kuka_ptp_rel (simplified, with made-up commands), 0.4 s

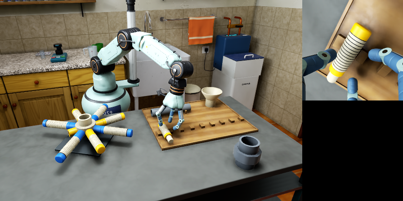R joints -22 48 57 -13 76 -60, 597 193 64, -1 -21 -98, 6 98 -21, 57, tips 0 -36 147, 31 18 147, -31 18 146. Torso joints 311. Base. Camera 1371 -152 594, -85 29 -44, 33 94 -2

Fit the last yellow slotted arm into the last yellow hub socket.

PTP_REL {A1 0.58, A2 0.88, A3 2.98, A4 -0.08, A5 -3.83, A6 0.66}
GRIP(56.4)
